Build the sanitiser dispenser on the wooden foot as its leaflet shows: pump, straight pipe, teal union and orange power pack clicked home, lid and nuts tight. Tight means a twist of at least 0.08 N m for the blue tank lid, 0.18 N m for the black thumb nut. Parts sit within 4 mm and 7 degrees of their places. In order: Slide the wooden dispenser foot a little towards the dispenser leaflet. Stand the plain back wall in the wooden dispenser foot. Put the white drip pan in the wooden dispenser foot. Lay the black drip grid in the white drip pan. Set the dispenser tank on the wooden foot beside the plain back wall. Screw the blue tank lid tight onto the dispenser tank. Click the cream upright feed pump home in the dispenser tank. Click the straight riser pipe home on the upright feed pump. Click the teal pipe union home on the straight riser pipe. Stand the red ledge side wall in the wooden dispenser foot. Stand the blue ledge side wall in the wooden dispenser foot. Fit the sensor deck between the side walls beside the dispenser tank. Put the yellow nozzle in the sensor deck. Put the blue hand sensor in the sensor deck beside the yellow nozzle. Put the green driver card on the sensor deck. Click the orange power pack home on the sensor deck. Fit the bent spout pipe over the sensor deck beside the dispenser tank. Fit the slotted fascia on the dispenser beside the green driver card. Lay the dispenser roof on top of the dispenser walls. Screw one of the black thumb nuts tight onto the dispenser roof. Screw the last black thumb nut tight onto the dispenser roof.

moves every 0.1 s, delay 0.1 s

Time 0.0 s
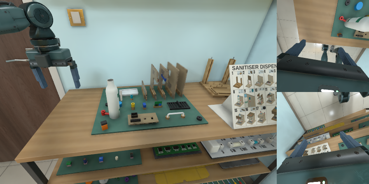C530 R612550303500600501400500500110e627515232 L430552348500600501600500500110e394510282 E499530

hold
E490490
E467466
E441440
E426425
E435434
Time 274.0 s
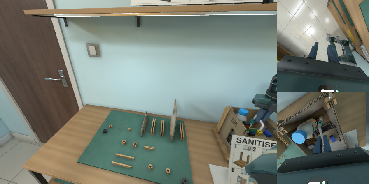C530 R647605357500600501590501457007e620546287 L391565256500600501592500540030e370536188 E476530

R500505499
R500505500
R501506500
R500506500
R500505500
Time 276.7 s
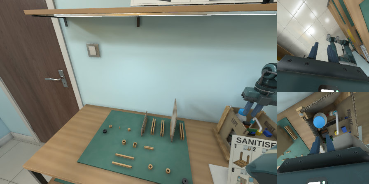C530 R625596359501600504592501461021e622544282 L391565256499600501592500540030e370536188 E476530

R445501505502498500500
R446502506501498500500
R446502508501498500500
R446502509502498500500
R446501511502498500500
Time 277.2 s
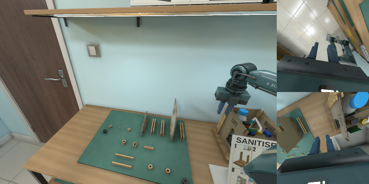C530 R596596363502600508593501464021e619545289 L391565256499600501592500540030e370536188 E476530

R446501513502498500500
R447502514502498499500
R448502516502498499500e479503531
R449502518503498500500e475501532
R450502520503498500500
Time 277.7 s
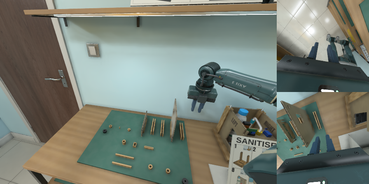C530 R567597371503599512595501467021e608548305 L391565256499600501592500540030e370536188 E476530

R449502521502497499500
R451502523502498499500
R452503524502498500500
R453504525503498500500
R453508525503498499500
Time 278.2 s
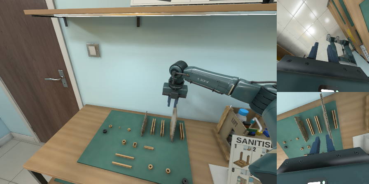C530 R538599384503599516596501472021e588550322 L391565256499600501592500540030e370536188 E476530

R453514526503498499500
R458522524502498500500
R462530521502498500500
R469540517502498499500
R476546514
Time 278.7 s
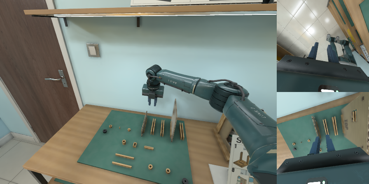C530 R517610396504598519597501475021e564556330 L391565256499600501592500540030e370536188 E476530

R485550510501499500500
R491547506
R497535502
R500520501501500500500
R501510500
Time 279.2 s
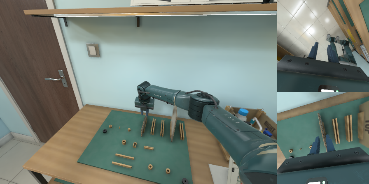C530 R511632400504598520597501476021e553565330 L391565256499600501592500540030e370536188 E476530

R501506500
R500503500
hold
R500500500
hold
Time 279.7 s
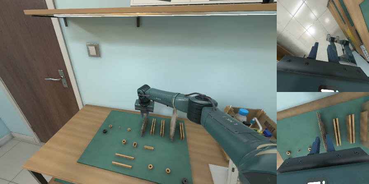C530 R511634400504598520597501476021e553565330 L391565256500600501592500540030e370536188 E476530

hold
R500509500500500500495
R500518500
R499522500
R499519500
R500512500
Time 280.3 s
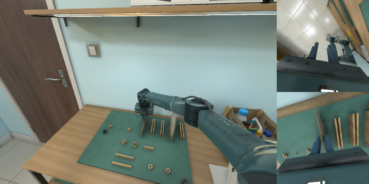C530 R511643400504598520597501476016e550569329 L391565256500600501592500540030e370536188 E476530

hold
hold
R500500499500500500496
hold
R501500500500500500497
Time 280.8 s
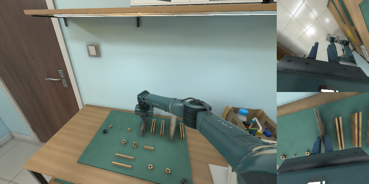C530 R511643399504598520597501476010e549570328 L391565256500600501592500540030e370536188 E476530

R501500500500500500497
R500500500
R499500500500500500497
hold
hold
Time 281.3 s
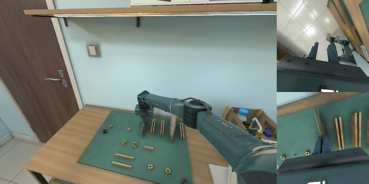C530 R511643399504598520597501476005e549570328 L391565256500600501592500540030e370536188 E476530

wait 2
R500488500500500501506
R500474500
R501460500500501500500
R503452499
R506448497500502500500
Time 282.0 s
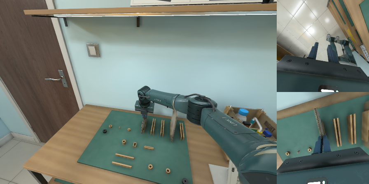C530 R511630399504598521597501475005e556563330 L391565256500600501592500540030e370536188 E476530

R510450495499503500500
R516452493499505500500
R521454491500507500500e525477499
R528458488500509500500
R533463485499511500500
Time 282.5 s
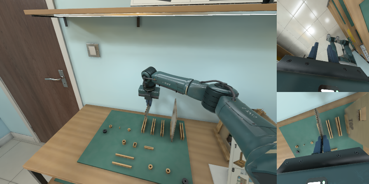C530 R519604395506598521594501466005e570551329 L391565256500600501592500540030e370536188 E476530

R538470483499513500500
R542475481500514500500
R545482480500515500500
R547487479499516500500
R548492478499517500500
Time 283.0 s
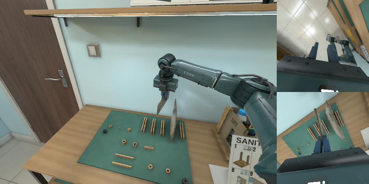C530 R544589384511598518581502441005e590547321 L391565256500600501592500540030e370536188 E476530

R548495478499516500500
R549498478499516499500
R548498478500516499500
R549499478500517500500
R549499478500517500500
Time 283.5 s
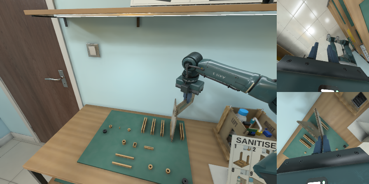C530 R567588373516598514562502421005e607546306 L391565256500600501592500540030e370536188 E476530

R549499478499516500500
R548498478499516500500
R549498477500517500500
R547498478500516500500
R547498478500516500500
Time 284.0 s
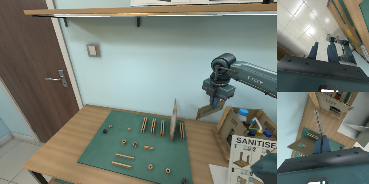C530 R594587361518598509534502406005e619545289 L391565256500600501592500540030e370536188 E476530

R548499478499516499500
R548499478499516499500e512500472
R549498478500517500500e510502473
R549498478500517500500
R547499478500516500500
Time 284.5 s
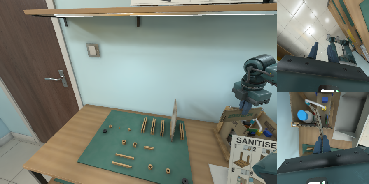C530 R620586348520598502504501400005e625545274 L391565256500600501592500540030e370536188 E476530

R545500478500515499500
R543502480500514499500
R529507487500510500500
R513511494500505500500
R503509499
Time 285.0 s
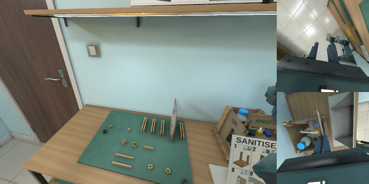C530 R640588339520598497480501402005e626544266 L391565256500600501592500540030e370536188 E476530

R501506499
R500503500
hold
hold
hold
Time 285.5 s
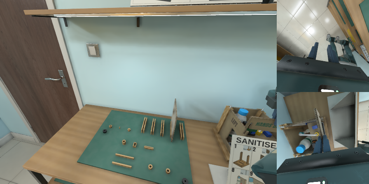C530 R640590338520598497480501402005e626544265 L391565256500600501592500540030e370536188 E476530

hold
R500502500
R500504500
R500505499499500500500
R500505499
R500506500e501505500
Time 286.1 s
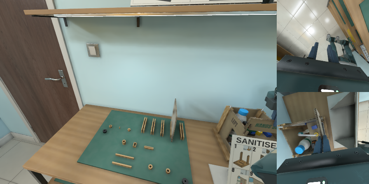C530 R641593338520598496480500402005e626544265 L391565256500600501592500540030e370536188 E476530

R500506500e500505500
R500506500e500501500
R500506500
R500505500
R500505500
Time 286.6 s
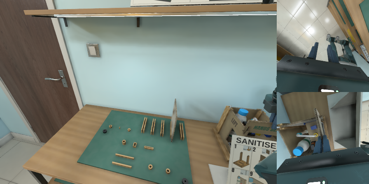C530 R640596338520598496480500402005e626545265 L391565256500600501592500540030e370536188 E476530

R500505500
R500506500
R500506500
R500505500
R500505500
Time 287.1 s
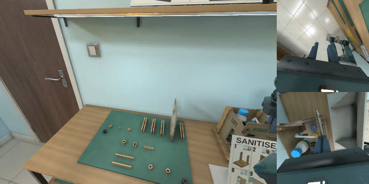C530 R640599338520598496480500402005e626545265 L391565256500600501592500540030e370536188 E476530

R500506500
R500506500
R500506500
R500505500
R500505500
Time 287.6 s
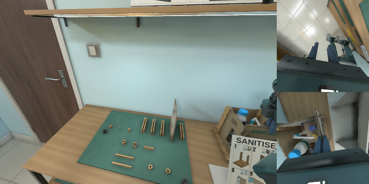C530 R640602338520598496480501402005e626545265 L391565256500600501592500540030e370536188 E476530

R500506499
R500506500
R500505500
R500505500
R500506500
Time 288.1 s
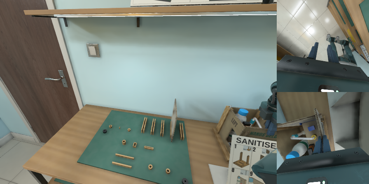C530 R640605338520598496480500402005e626545266 L391565256500600501592500540030e370536188 E476530

R500506500
R500505500
R500505500
R500506500
R500506500
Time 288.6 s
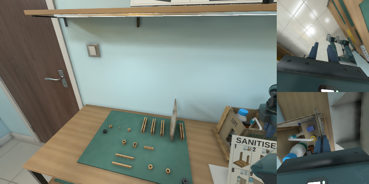C530 R641608338520598496480500402005e626545266 L391565256500600501592500540030e370536188 E476530

R500506500
R500505500
R500500500
hold
hold
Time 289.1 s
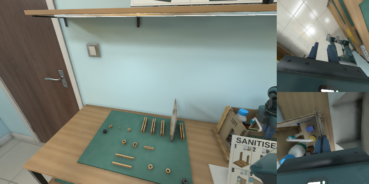C530 R641609338520598496480501402005e626544266 L391565256500600501592500540030e370536188 E476530

hold
hold
hold
R500500500500500500510
hold
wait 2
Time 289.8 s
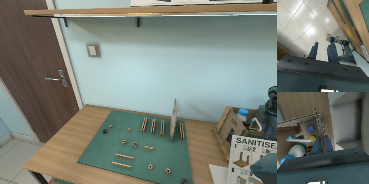C530 R640609338520598496480501402015e626544266 L391565256500600501592500540030e370536188 E476530

hold
R500494500
R500486500
R500474500
R500464500
R500459499
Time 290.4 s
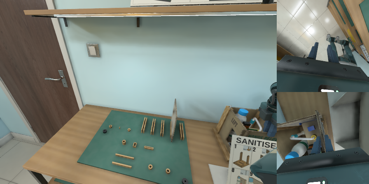C530 R640599338520598497480501402015e626544265 L391565256500600501592500540030e370536188 E476530

R500459500
R500464500e500503504
R500472500e499504505
R500484500e499499504
Re500499502
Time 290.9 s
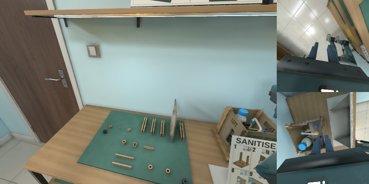C530 R640582338520598497480501402015e626544267 L391565256500600501592500540030e370536188 E476530

hold
hold
hold
hold
hold
B502503498
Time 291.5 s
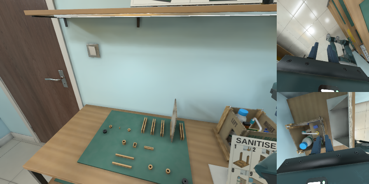C530 R640582338520598496480501402015e626544267 L391565256500600501592500540030e370536188 E476530

B505508495
B508514491
B510518488
R499499500 B513522485
B516527483
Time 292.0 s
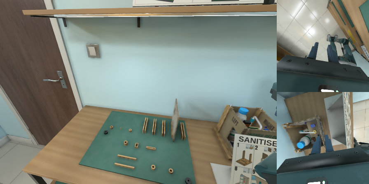C530 R640582338520598497480501402015e626544267 L391565256499600501592500540030e370536188 E476530

B518531481
B520533479
B520534477
B521535476
B522536476
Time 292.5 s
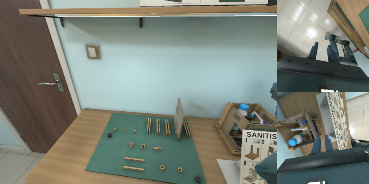C530 R640582338520598497480501402015e628544268 L391565256499600501592500540030e372536187 E476530

B522536477
B520535478
B519532479
B518530480
B516527482
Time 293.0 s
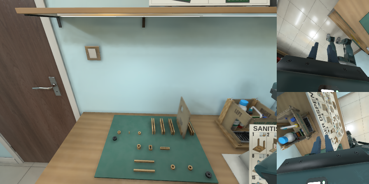C530 R640582338520598497480501402015e626544267 L391565256500600501592500540030e370536188 E476530

B514523484
B511518488
B508514491
B505509494
hold
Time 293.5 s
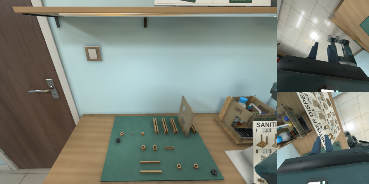C530 R640582338520598496480501402015e626544267 L391565256500600501592500540030e370536188 E476530

hold
hold
hold
hold
hold
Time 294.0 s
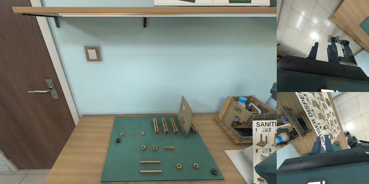C530 R640582338520598496480501402015e626544267 L391565256500600501592500540030e370536188 E476530

hold
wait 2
R498500501500499501500
R495501504501498502500
R492502507502497503500
R488503509502496504500
